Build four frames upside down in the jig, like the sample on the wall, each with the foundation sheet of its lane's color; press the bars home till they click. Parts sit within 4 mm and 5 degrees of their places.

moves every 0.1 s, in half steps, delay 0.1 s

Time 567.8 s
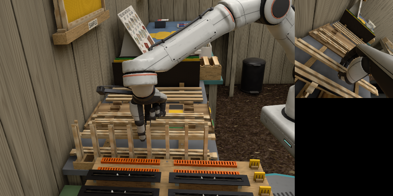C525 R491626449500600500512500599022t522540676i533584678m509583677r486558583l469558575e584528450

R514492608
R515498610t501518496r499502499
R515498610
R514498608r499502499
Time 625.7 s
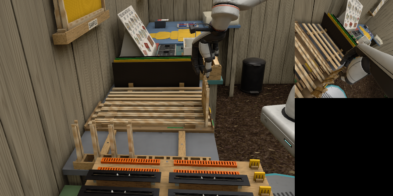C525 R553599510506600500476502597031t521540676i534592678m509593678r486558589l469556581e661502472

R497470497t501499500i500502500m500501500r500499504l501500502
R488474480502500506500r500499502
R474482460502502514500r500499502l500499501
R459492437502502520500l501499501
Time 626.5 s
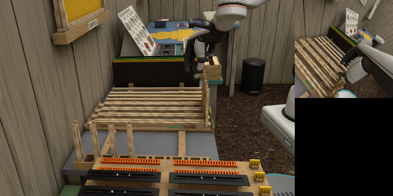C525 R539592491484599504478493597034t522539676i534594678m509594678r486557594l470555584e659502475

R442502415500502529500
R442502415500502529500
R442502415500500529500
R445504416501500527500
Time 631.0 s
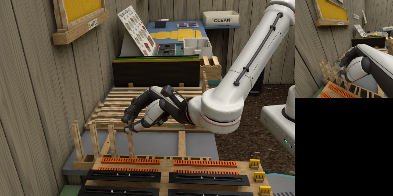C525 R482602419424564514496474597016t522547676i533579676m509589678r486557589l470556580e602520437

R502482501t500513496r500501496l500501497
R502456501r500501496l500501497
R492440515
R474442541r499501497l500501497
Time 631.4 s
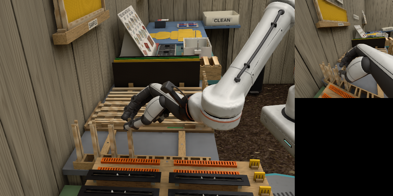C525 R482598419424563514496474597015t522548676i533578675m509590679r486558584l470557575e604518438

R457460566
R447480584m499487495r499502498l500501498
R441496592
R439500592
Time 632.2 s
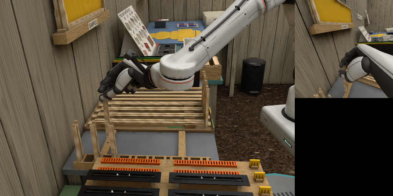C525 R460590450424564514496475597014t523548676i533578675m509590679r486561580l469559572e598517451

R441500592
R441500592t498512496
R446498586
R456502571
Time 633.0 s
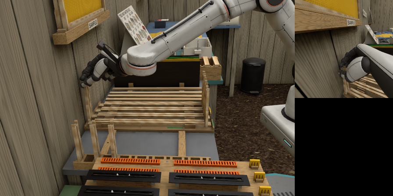C525 R439593482424564513496475597014t523548676i533578675m509590679r486561579l469559572e586523461

Rt497511497m500486494
hold
hold
hold
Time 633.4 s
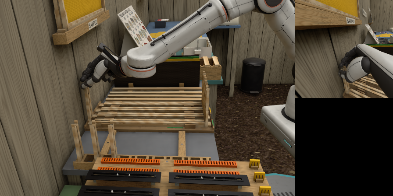C525 R439594483424564514496475597015t522547676i533578675m509589678r486561579l469559572e586523461

hold
R502498499
hold
hold
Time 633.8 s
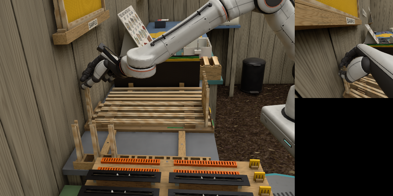C525 R439594483424564514496475597015t522547676i533578675m510589678r486561579l469559572e586523461

hold
R502510501
R504520501
R504520501502502499500
R502506499501502498500
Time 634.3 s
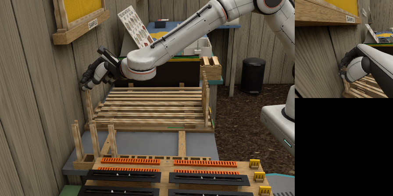C525 R439596483424564514496475597015t522547676i533578675m510589678r486561579l469559572e585524461

R500500500500500492500
R499498502497500490500
R501502502498500494500
R502504501
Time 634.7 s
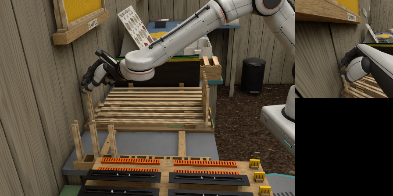C525 R439598483427567514496475597015t522547676i533578675m510589678r486561579l469559572e584525461

R509506502502500506500
R511502501501500510500
R510500499
hold
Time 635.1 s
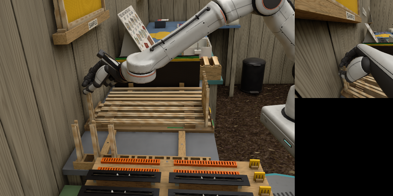C525 R440599483425565514496474597015t522547676i533578675m510589678r486561579l469559572e584524461

hold
Rt499513496
hold
R502502501
R502504501t500510497m499490496
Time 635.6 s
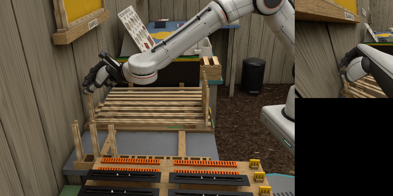C525 R441599483425564514497474597015t522547676i533578675m510589678r486561579l469559572e585524461

Rt500503499m500496499
Rt500499500i500501500m500501500
Rt500499500i500502500
Rt499499500i500503500m500502500
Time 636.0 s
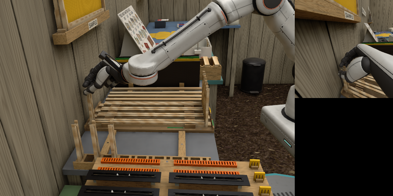C525 R441599483425564514497474597018t522545676i533578675m510591679r486561579l469559572e585524461

Rt499498500i500503500m500502500
Rt499495500i500507501m500504500r500499502l500499502
Ri501509502m500503499
Ri501509502m499500499r500497508l500499506
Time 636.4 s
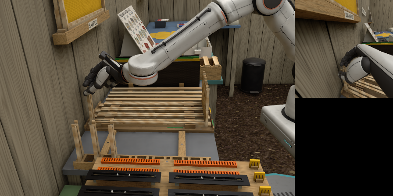C525 R441600483425564514497474597026t521542676i533584676m510594679r486560581l469558573e585524461

Rr500498506l501499504
Ri500503501l501498508
R500494500r500500503
R500486500i500501500l501499505
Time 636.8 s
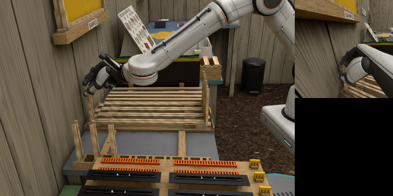C525 R441600483425564514497474597032t521540676i534592678m509593678r486558587l469556581e585524461

R502476501i500501500r500500503
R506468500t500499500i500502500m500501500r500500503l501500502
R524472489r500500503
R544482471
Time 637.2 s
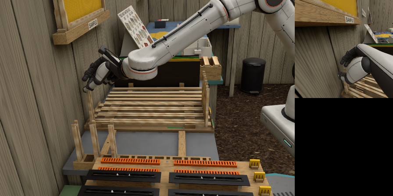C525 R441594482425564514497475597033t521540676i534594678m509594678r486558592l470555585e586523461

R555490447r500499502
R560494427
R560498418500500500500
R557498417
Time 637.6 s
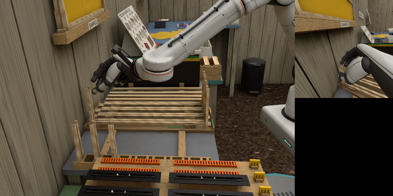C525 R453593470424564514497474597034t521539676i534594678m509594678r486557594l470556585e593518458

R559500416
R560500418498500501500
R559500416
R559498415
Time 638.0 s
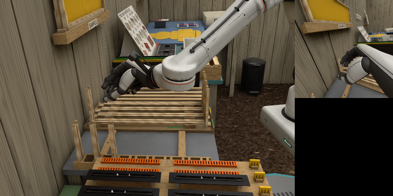C525 R465593452424563514497474597034t521539676i534594678m509594678r486557594l470556585e600515452

R557500415499498498500
R552504414
R535512413
R521522413
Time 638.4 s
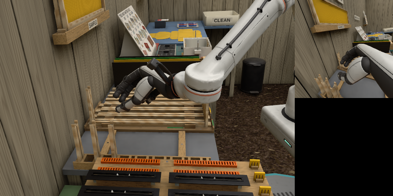C525 R477593433424564514496474597034t521539676i534594678m509594678r486557594l470556585e604514446

R507524429
R501518452
R499508475
R500502494
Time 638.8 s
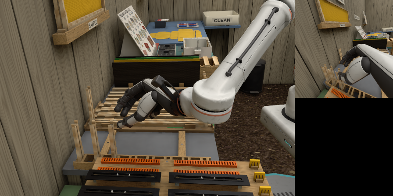C525 R478598419424564514496474597034t521539676i534594678m509594678r486557594l470556585e602519438

R501498502
hold
R501498502
R487502504
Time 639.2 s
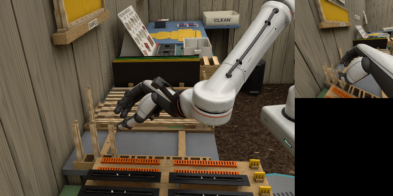C525 R478598419424564514496474597034t521539676i534594678m509594678r486557594l470556585e601520437

R473506506
R465510508
R465510508
R476510505
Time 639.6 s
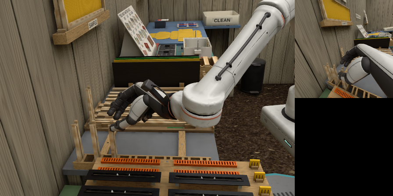C525 R471600420424564514496475597034t521539676i534594678m509594678r486557594l470556585e598522437

R488510503t500502500i500497500m500497500
R497508503t500508500i500491500m500492500
R501506502t500501500i500499500m500499500
Rt501506499i500497499m500497499r500501498l500500498
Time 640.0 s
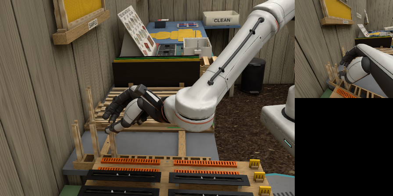C525 R469602420424564514496475597024t521543676i534588678m509589678r486557594l470556585e595525436

Rt501511497i499496498m500495497r500500496l500500496
R501498504t502516496i499492498m500492497r500500496l501500496
Rt501513497r500500496l501501496
Rt500511497m500491497r500500496l501501496
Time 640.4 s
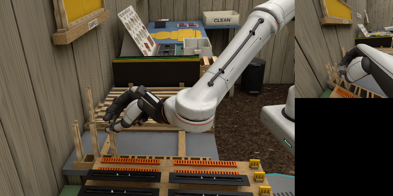C525 R469603420424564514496475597018t522548675i533583676m509590677r486557590l470556581e595525436

Ri500499500m499490497r500500496
Ri500499500m499489497r500501496l500501497
Rt500511497r499501496l500501497
R502494501
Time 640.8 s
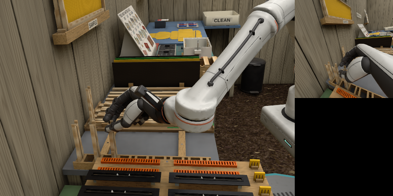C525 R469603420424564514496474597016t522548676i533581676m509590678r486558584l470557576e595525436

R502472501i500499500m500489496r499501497l500501497
R501448504
R497438526
R491446555t500512497i500499500m499488496r500502498l500501499
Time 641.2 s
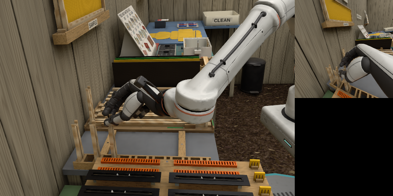C525 R468596421424564514496474597016t522548676i533580676m509590678r486558581l469558573e596523437

R482468584
R478486598
R478496604
R478496606
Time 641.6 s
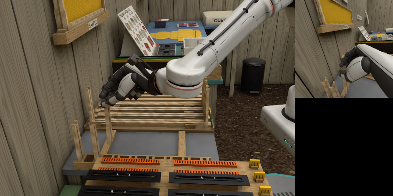C525 R464590438425564513495475597015t523548676i533579676m508590679r486560580l469559572e599518445

R480498604
R480498604t498512496m500488495r500501499
R478498604
R478496604
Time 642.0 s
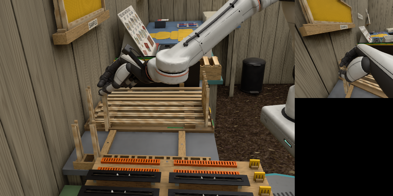C525 R459590461425564513495475597015t523548676i533579676m508590679r486560579l469559572e599515454

R474498605
R471498604499500502500
R468500599497500503500
R462500594
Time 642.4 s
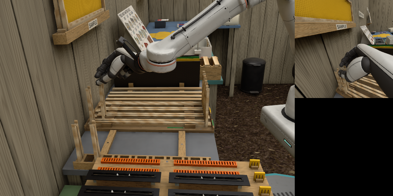C525 R453590483424564512495476597015t523548676i533579676m509590679r486561579l469559572e598514462

R452502572498502501500
R447506546t497512497
R460514520
R478518510
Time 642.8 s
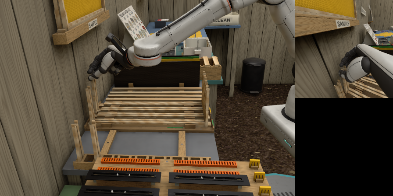C525 R443591496424564511495478597016t522548676i533579676m509590679r486561579l469559572e591518467

R492512502
hold
hold
R503510497504498499500
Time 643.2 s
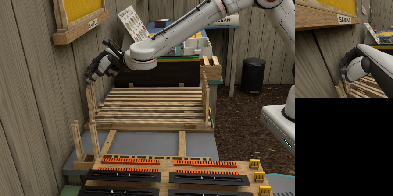C525 R441594497424564512496477597016t521548676i533579676m509590679r486561579l469559572e588520467

R505518495
R503516495504498499500
R501506498501500498500
R501502502498500494500
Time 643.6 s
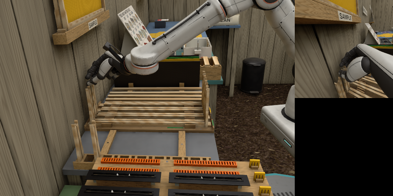C525 R441597496425564512494475597016t521548676i533579676m509590679r486561579l469559572e587521467

R501498502498500492500
R501500502500500494500
R502504499
R506506500501500504500
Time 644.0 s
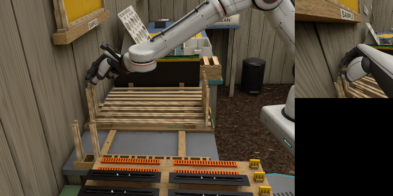C525 R441597496428568512493476597016t522548676i533579676m509590678r486561579l469559572e587522467

R513508501500500508500
R510506499500500506500
hold
R502506501
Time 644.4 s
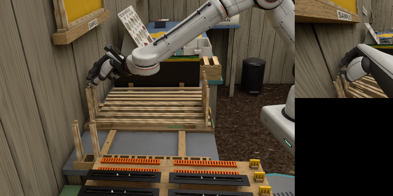C525 R442598496425565512494475597015t522548676i533579676m509590678r486561579l469559572e587521467

hold
R502504501
R502498499
R500492500
R498484501499500502500
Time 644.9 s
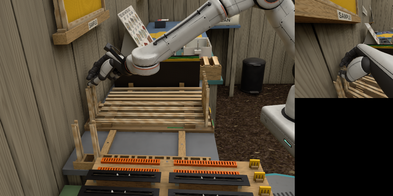C525 R442597496425565512494475597016t522548676i533579676m509590678r486561579l469559572e588521467

R495478504
R497484503501500502500
hold
hold
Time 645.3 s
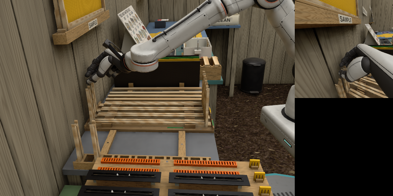C525 R441595496424564512495475597016t522548676i533579676m509590678r486561579l469559572e588521467

hold
R502506501
R503514503
R501514504
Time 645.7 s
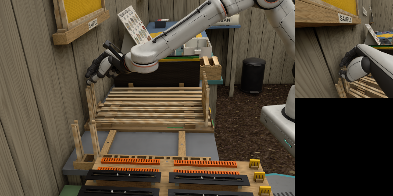C525 R441596496424564512495475597016t522548676i533579676m509590678r486561579l469559572e588521467

R501506502499500498500
R500500500498500492500
R500498500497500490500
R501500502
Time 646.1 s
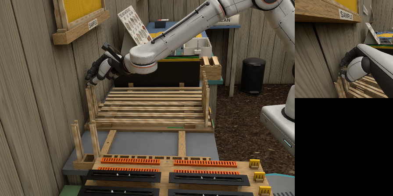C525 R441597496426567512494476597016t521548676i533579676m509590678r486561579l469559572e587521467

R504504501
R508504500502500506500t497511496m500487495
R512502499503500510500
hold
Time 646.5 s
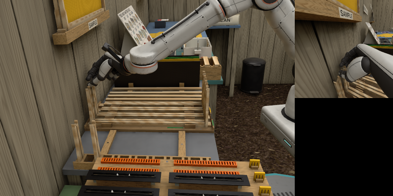C525 R442598496426566512494476597016t521548676i533579676m509590678r486561579l469559572e587521467

hold
hold
hold
R502502501
R502504501t499509498m500491497
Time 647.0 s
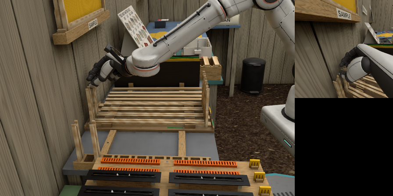C525 R442599496425565512494475597016t521547676i533579676m509590678r486561579l469559572e587521467

Rt500503499m500497499
Rt500499500i500501500m500501500
Rt500499500i500502500
Rt499498500i500503500m500502500
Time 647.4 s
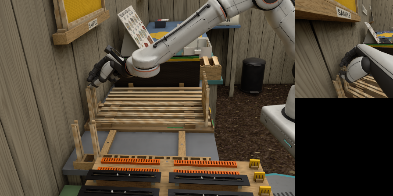C525 R442599496425565512494475597019t521546676i533580676m509591679r486561579l469559572e587521467

Rt499498499i500503500m500502499
Rt500495500i500506501m500504500r500499502l500499502
Ri501508501m500502499r500496504l500500504
Ri501507502m499500500r500498509l501497507
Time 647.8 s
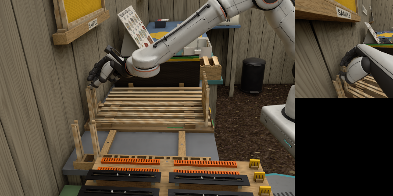C525 R442599496425565512494475597027t521542676i533586676m509595678r486560581l468559573e587521467

Ri501505501r500499506l501499504
Rm500499500r500500503l501498506
R502494499i500502500r500500503l501498504
R502488499l501498504
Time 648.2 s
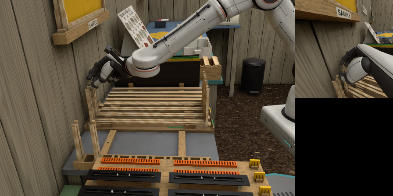C525 R442599496425565512494475597032t521540676i534592678m509594678r486557588l469556581e587521467

R502476501r500500503l500500502
R506470498t500499500i500501500r500500503l500500502
R522472483r500500503
R538482460
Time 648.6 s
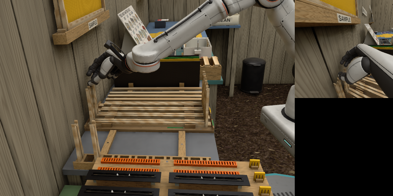C525 R443595496425565512494475597033t521540676i534593678m509594678r486557592l469555584e589520467

R541490432
R535496411
R533500397
R533500397
